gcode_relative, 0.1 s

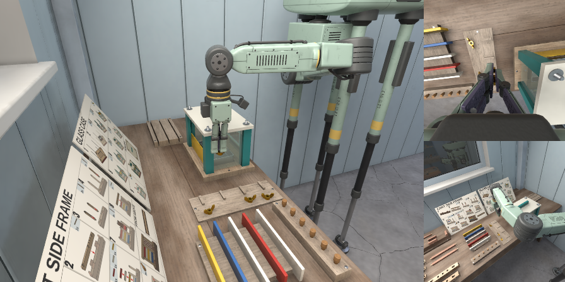R 677 253 898, 0 0 -100, -14 -99 0, 3. Base. Camera 921 868 1252, -31 -84 -45, -94 35 -1

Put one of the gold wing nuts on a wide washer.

G91 G1 X-0.3 Y-18.5 Z12.8 A0.2 B-0.2 C-1.9 S0.0
